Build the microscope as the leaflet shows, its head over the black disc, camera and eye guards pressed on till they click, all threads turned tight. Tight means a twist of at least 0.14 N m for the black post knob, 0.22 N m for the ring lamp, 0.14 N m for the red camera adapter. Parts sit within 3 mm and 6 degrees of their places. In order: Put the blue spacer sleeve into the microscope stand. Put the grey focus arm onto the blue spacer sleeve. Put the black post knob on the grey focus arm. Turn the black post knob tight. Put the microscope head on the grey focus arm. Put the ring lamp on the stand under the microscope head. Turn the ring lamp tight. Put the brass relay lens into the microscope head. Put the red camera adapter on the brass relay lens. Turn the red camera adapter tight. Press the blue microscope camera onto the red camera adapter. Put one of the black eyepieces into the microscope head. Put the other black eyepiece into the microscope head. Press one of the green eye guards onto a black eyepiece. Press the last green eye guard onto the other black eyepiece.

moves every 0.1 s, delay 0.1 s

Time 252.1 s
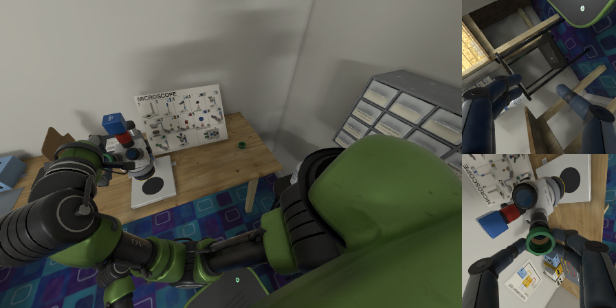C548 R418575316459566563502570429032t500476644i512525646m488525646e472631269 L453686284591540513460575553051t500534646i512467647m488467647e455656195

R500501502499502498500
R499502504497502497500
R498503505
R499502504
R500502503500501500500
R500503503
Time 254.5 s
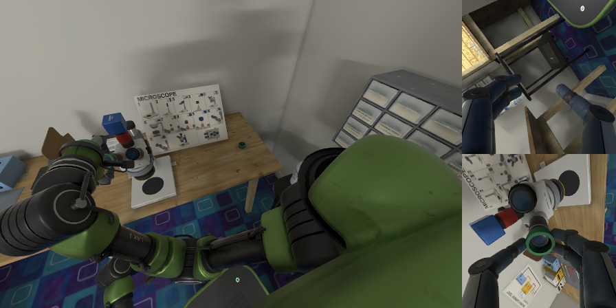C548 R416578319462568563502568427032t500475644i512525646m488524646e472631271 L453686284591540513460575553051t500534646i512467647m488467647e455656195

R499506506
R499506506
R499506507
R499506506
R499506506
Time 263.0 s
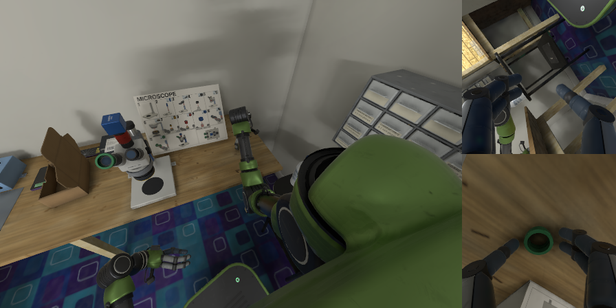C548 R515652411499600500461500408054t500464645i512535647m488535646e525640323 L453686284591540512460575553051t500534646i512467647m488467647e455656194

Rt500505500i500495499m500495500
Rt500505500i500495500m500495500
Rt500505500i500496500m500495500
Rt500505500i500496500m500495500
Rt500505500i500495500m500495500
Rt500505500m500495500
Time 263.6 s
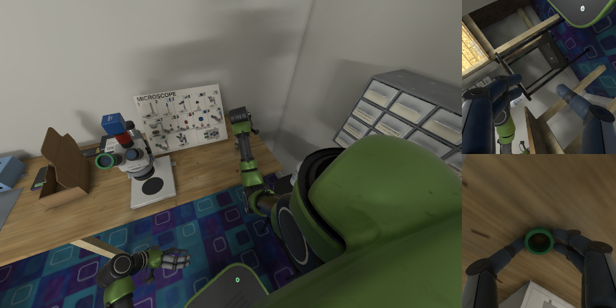C548 R515652411499600500461500408039t500472645i512528646m488528646e525640323 L453686284591540512460575553051t500534646i512467647m488467647e455656194

Rt500499500i500501500m500495500
Rt500506498i500495499m500495499
Rt500520493i500485496m500486496
Rt500531486i500476492m500478491
Rt500532485i500474491m500475490
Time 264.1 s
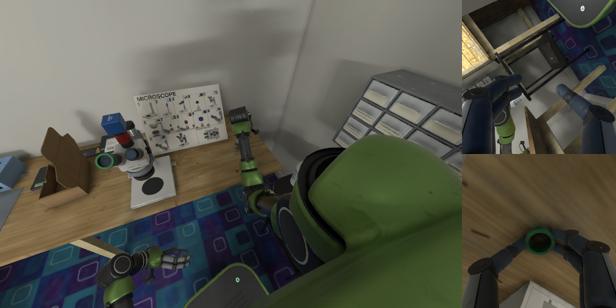C548 R515652411499600500461500408033t500475644i512526646m488525646e525640323 L453686284591540512460575553051t500534646i512467647m488467647e455656194

R500494499i500473490m500474490
R500484499t500530487
R496472495501499498500
R488464487501499495500
R479460477502499492500
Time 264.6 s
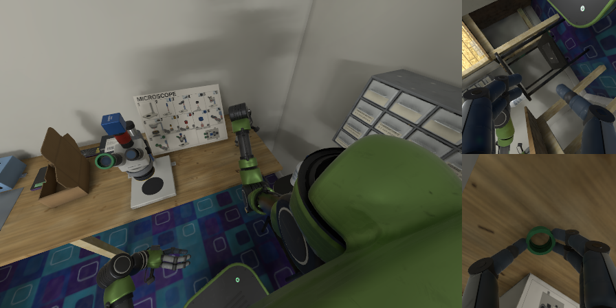C548 R513644410502600501462501408033t500476644i512527646m488525646e523638325 L453686284591540512460575553051t500534646i512467647m488467647e455656194

R470459467504499488500
R465460460506499487500
R463460456508500487500
R464461455509500488500
R464461455510500490500
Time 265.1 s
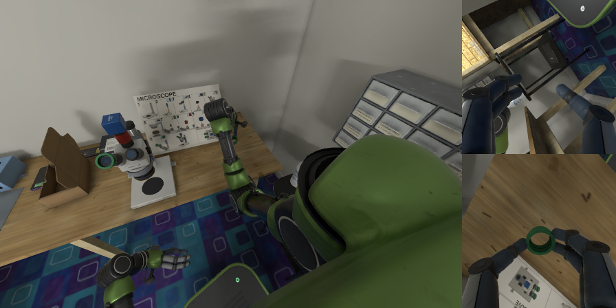C548 R499626394520597511464518408033t500476644i512527646m488525646e510638320 L453686284591540512460575553051t500534646i512467647m488467647e455656195

R464462454511500492500
R464463454512500494500
R465463453512499497500
R465464454512498500500
R465464454512498502500
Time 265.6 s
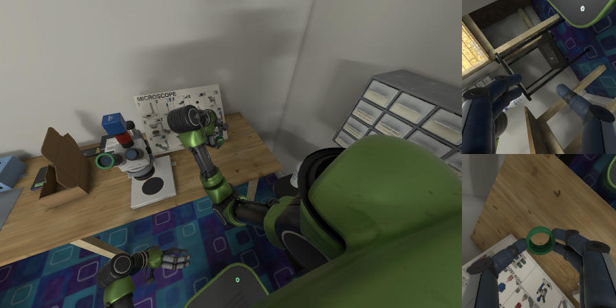C548 R483609374526592529467537413033t500476644i512527646m488525646e496637311 L453686284591540512460575553051t500534646i512467647m488467647e455656195

R465464453512497504500
R465464453511496506500
R467465452510495509500
R468465452510495510500
R469465451509494512500
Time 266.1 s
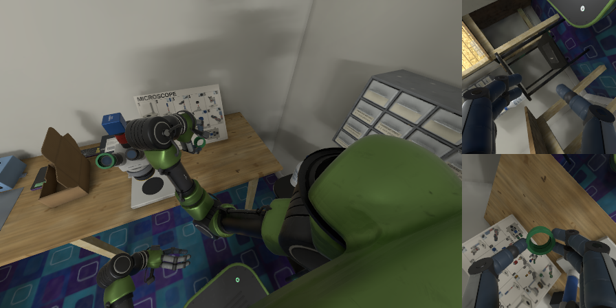C548 R467593353515587547468549419033t500476644i512527646m488525646e481633299 L453686284591540512460575553051t500534646i512467647m488467647e455656195

R469465452509493513500
R470466452509492514500
R469467452509491513500
R467468453509490513500
R463471455510489511500
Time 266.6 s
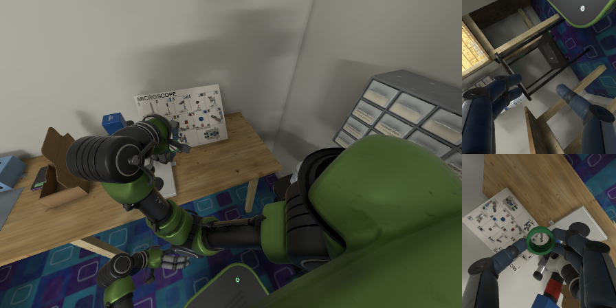C548 R452578332491580559468554422033t500476644i512527646m488525646e469627282 L453686284591540512460575553051t500534646i512467647m488467647e455656195

R458476457510487509500
R457486464510487506500
R461497476508488503500
R471507491505492501500
R482512503
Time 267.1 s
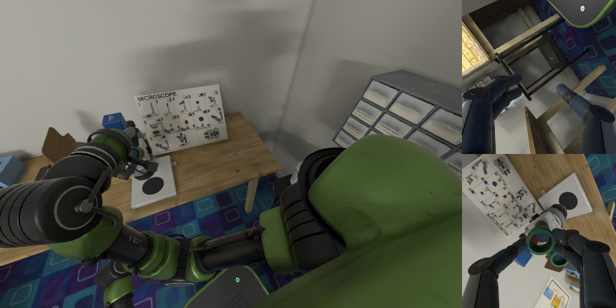C548 R434573319473570566476562425033t500476644i512527646m488525646e469627269 L453686285591540513460575553051t500534646i512467647m488467647e455656195

R492511508501498500500t500529488i500472490
hold
hold
hold
hold
hold
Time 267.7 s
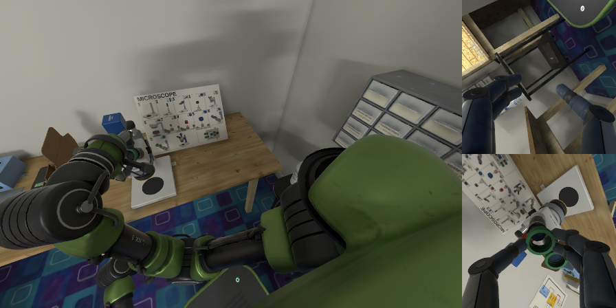C548 R431575320472569566478563425033t500476644i512526646m488525646e471629270 L453686284591540513460575553051t500534646i512467647m488467647e455656195

R502500500
R503500501
hold
hold
Ri500472489m500473489
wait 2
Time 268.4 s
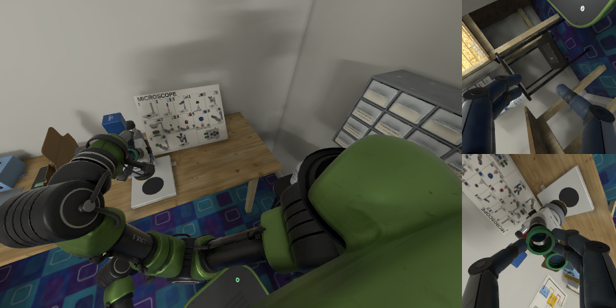C548 R432576321472569566478562425033t500476644i512526646m488525646e471629271 L453687284591540513460575553051t500534646i512467647m488467647e455656195

R501500503
R500500505499501499500
R500501506
R499502504
R500503503
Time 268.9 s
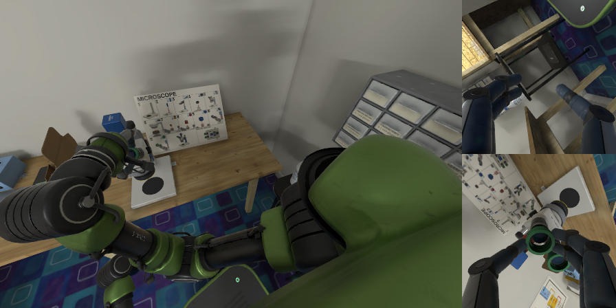C548 R431576322473570566478562425033t500475644i512526646m488525646e470629272 L453687284591540513460575553051t500534646i512467647m488467647e455656195

R500503503
R500503504
R500503504
hold
hold
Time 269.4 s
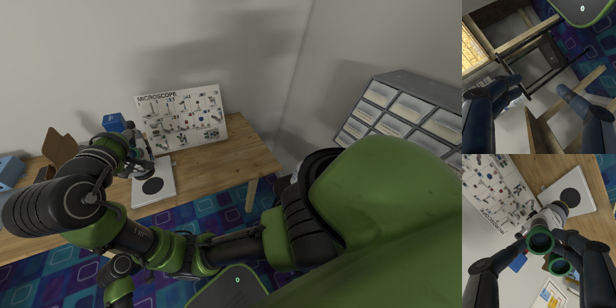C548 R431578324473570566478562425033t500475644i512526646m488525646e471630273 L453687284591540513460575553051t500534646i512467647m488467647e455656195

hold
hold
R500502502
R499504504
R499505505
R499506505
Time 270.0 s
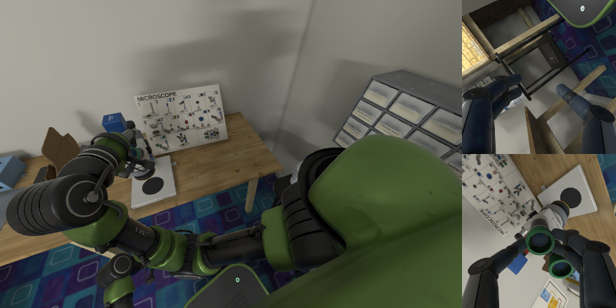C548 R430578325473570566478562425033t500475644i512526646m488524646e472630274 L453686285591540513460574553051t500534646i512467647m488467647e455656195

R498506506
R498506506
R498506506
R499506506
hold
Rt500532486i500475492m500476492
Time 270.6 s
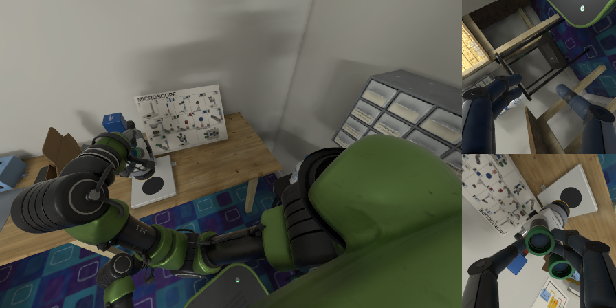C548 R430579326473570566478562425033t500475644i512525645m488524645e472631275 L453686285591540513460574553051t500534646i512467647m488467647e455656196

R499503503
R501501501
R502498498
R503495495
hold
hold
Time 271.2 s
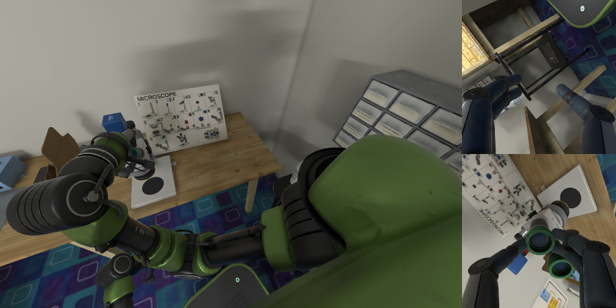C548 R431578324473571566478562425033t500476644i512527646m488525646e471630273 L453687284591540512460575553051t500534646i512467647m488467647e455656195

Rt500530486i500473490m500474490
hold
hold
R501500501500499501500
R501501502
R501502504500498502500
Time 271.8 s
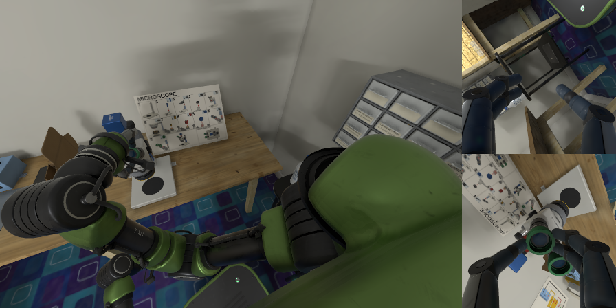C548 R431577324473570566478562425033t500476644i512527646m488525646e471630273 L453686284591540513460575553051t500534646i512467647m488467647e455656195

R500502504500498502500
R499502502500500502500
R499501500
R498501499500502501500
R498501499500502500500
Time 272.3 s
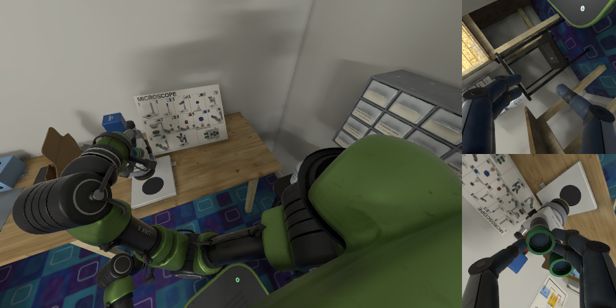C548 R430578325470570565477561424033t500476644i512526646m488525646e472631274 L453686285591540513460575553051t500534646i512467647m488467647e455656195

R498500499500502500500
hold
hold
R500501500
hold
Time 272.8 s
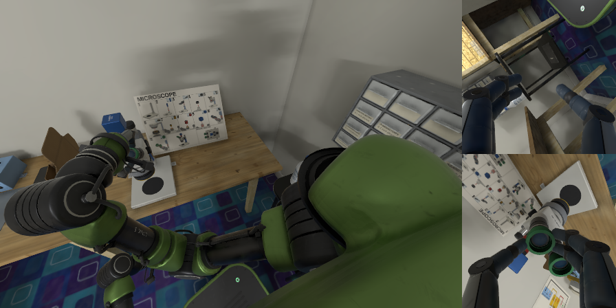C548 R429578325472570566475561425033t500476644i512526646m488525646e471630274 L453686285591540513460575553051t500534646i512467647m488467647e455656195

Rt500523491i500479493m500480493
R500500500t500508498i500493499m500493499
Rt500499500i500501500m500501500
Rt500498500i500502500m500502500
R500500500t500498500i500503500m500503500
Rt500497500i500504500m500504500
R502498498t500492501i500508500m500508500
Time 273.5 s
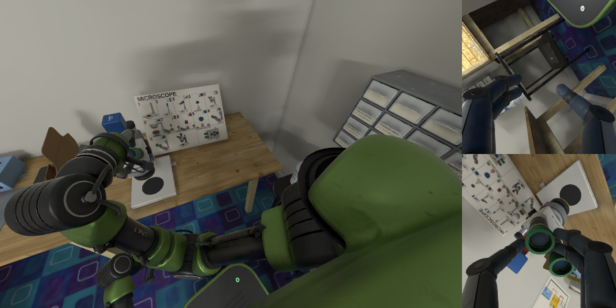C548 R429578325472570566476561425040t500472644i512530646m488528647e472630273 L453687284591540513460575553051t500534646i512467647m488467647e455656195

R505491491t500492501i500505500
R508482484
R512471476
R514463471
R515457469t500499500
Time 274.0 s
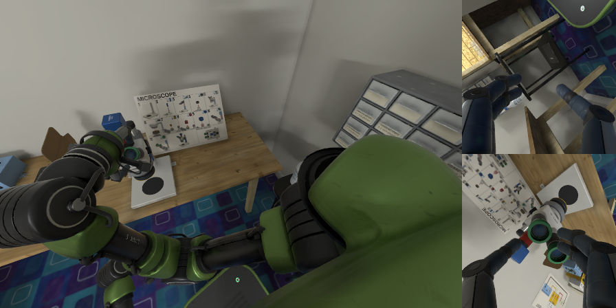C548 R433569317472570566476561425054t500464645i512535646m488535646e466624268 L453686284591540513460575553051t500534646i512467647m488467647e455656195

R514457470
R512464476
R509475483
R506487492
R503494497
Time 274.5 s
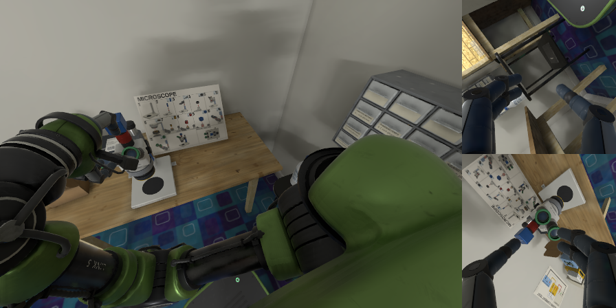C548 R437555307472570566476561425054t500464645i512535646m488535646e458612259 L453686285591540513460575553051t500534646i512467647m488467647e455656195

hold
hold
hold
hold
hold
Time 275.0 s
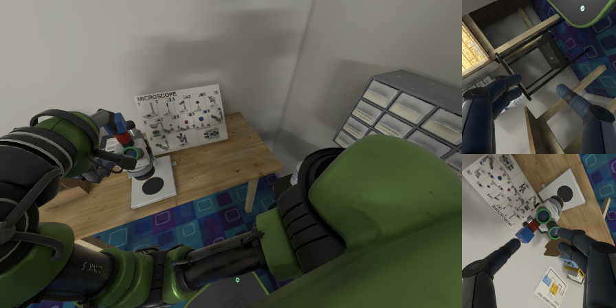C548 R437555307472570566476561425054t500464645i512535646m488535646e458612259 L453686284591540513460575553051t500534646i512467647m488467647e455656195

hold
hold
hold
hold
hold
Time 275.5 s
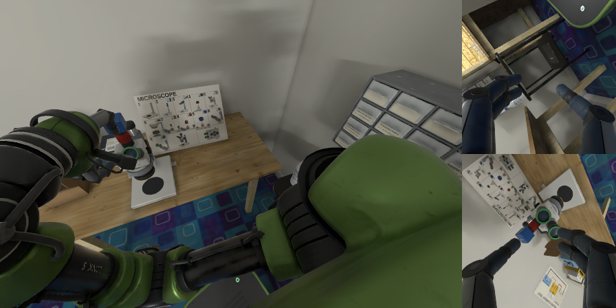C548 R437555307472570566476561425054t500464645i512535646m488535646e458612259 L453687284591540513460575553051t500534646i512467647m488467647e455656195

done
